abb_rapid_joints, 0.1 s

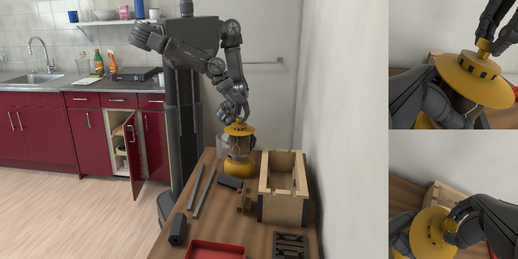R joints 99 18 -120 87 68 -38 56, 588 -2 225, -1 -1 -100, 87 50 -2, 21, tips 12 26 104, 20 59 105, 5 58 105, -8 35 47, -18 35 43. L joints 14 4 -39 85 137 46 -47, 586 4 120, 67 -57 -47, -65 -76 -1, 75, tips 13 4 105, 18 -84 105, 3 -83 105, -10 -81 102, -24 -79 90. Torso joints 815. Base. Camera 1563 -507 624, -88 30 -37, 34 94 -5
T_ROB_R: MoveAbsJ [99.0,18.2,-119.8,87.0,67.6,-37.8,56.1], vmax, fine, tool0;
T_ROB_R: g_MoveTo 20.6;
T_ROB_R: Set_thumb [11.6,25.6,103.8];
T_ROB_R: Set_index [20.3,59.5,105.0];
T_ROB_R: Set_middle [5.1,58.2,104.8];
T_ROB_R: Set_ring [-8.0,35.0,46.9];
T_ROB_R: Set_little [-18.1,34.7,42.6];
T_ROB_L: MoveAbsJ [14.1,4.1,-39.4,85.3,137.3,45.8,-47.0], vmax, fine, tool0;
T_ROB_L: g_MoveTo 74.7;
T_ROB_L: Set_thumb [13.2,4.1,104.5];
T_ROB_L: Set_index [17.9,-83.6,105.4];
T_ROB_L: Set_middle [3.5,-82.8,105.3];
T_ROB_L: Set_ring [-10.1,-80.8,102.1];
T_ROB_L: Set_little [-23.6,-79.2,89.8];
Set_torso [814.7];
Set_base [0.0,0.0,0.0];

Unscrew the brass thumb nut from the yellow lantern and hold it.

T_ROB_R: MoveAbsJ [93.5,21.4,-112.9,79.3,97.2,-32.6,0.5], vmax, fine, tool0;
T_ROB_R: g_MoveTo 5.5;
T_ROB_R: Set_thumb [13.9,36.5,100.8];
T_ROB_R: Set_index [19.0,52.7,104.0];
T_ROB_R: Set_middle [5.3,51.9,102.9];
T_ROB_R: Set_ring [-8.0,35.2,46.6];
T_ROB_R: Set_little [-17.7,34.3,43.0];
T_ROB_L: MoveAbsJ [14.2,3.9,-39.4,84.9,137.3,45.7,-46.8], vmax, fine, tool0;
T_ROB_L: g_MoveTo 59.6;
T_ROB_L: Set_thumb [11.9,-11.9,105.5];
T_ROB_L: Set_index [17.7,-75.2,106.1];
T_ROB_L: Set_middle [3.5,-77.9,105.5];
T_ROB_L: Set_ring [-10.0,-77.7,102.6];
Set_base [0.0,0.2,0.0];
